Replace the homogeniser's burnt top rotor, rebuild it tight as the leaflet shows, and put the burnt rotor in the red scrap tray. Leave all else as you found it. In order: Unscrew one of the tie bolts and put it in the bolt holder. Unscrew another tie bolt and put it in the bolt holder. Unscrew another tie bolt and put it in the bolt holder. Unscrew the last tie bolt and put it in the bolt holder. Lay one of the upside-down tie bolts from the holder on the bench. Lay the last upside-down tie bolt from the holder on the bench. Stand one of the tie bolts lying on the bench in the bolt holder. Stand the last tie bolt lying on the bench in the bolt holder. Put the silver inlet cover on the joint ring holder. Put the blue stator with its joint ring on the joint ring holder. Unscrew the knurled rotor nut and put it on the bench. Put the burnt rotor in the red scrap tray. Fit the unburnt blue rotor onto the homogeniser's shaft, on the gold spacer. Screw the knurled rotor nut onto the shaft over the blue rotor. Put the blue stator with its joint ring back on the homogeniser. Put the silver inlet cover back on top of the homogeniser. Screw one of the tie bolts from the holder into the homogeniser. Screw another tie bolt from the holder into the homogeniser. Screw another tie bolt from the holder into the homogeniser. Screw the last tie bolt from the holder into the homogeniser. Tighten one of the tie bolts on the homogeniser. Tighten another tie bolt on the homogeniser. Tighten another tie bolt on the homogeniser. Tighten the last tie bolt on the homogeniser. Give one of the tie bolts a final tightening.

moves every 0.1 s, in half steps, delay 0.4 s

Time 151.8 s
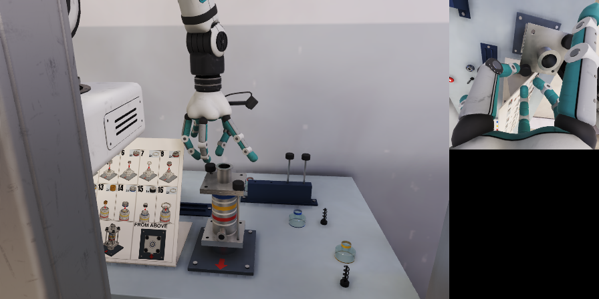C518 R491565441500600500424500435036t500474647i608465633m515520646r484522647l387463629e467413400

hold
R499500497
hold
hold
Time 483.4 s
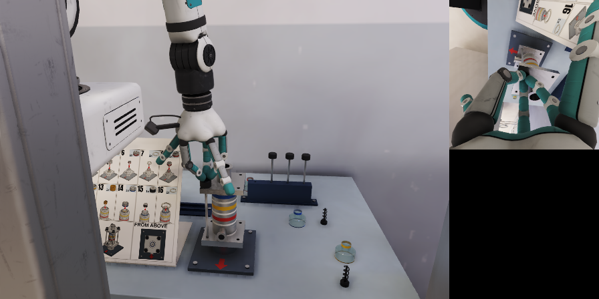C518 R489568423506600505570492571007t500490646i613464629m506512648r493509647l388463630e466409393

R501500498494400494500t500506497m500495498
R501500498494400494500t500504498r500501501
R501500498494402494500
R501498498493402496500
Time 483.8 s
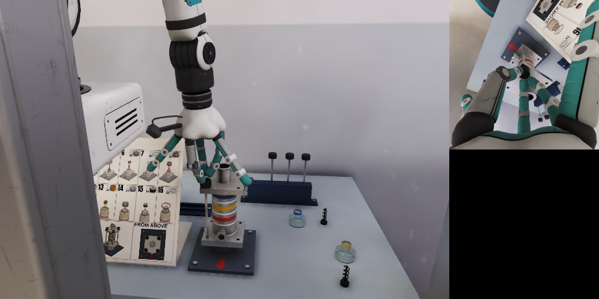C518 R489567423506600505532493594010t500484649i613464629m507513648r494507646l388463630e466409393

R501498498493402496500
R501500498494400494500
R499500497494400494500
R499500497494402494500
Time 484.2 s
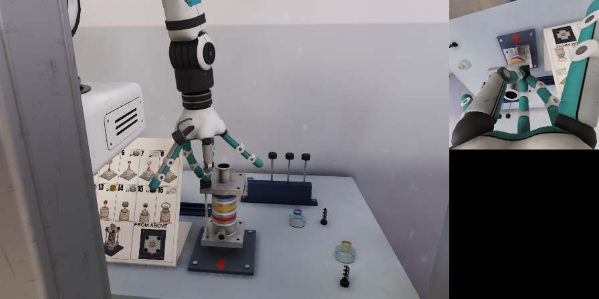C518 R489567423506600505452499588006t500489647i613464629m507509647r493508647l388463630e466409393

R500498500494402494500
R500500500493400496500
R501500498493400496500
R501500498496402495500
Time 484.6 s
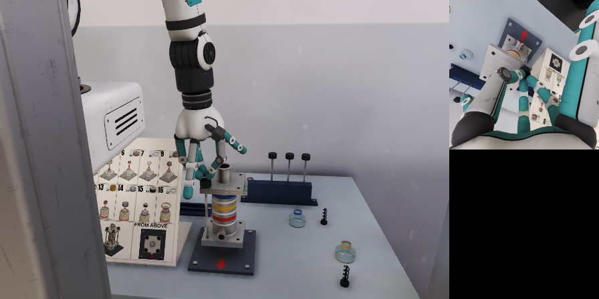C518 R489567423507600505406505533006t500489646i613464629m507509647r493508647l388463630e466409393

R499504497497420496500
R499516497496458498500
R501520498500506500500
R503518499504556502500m499501501
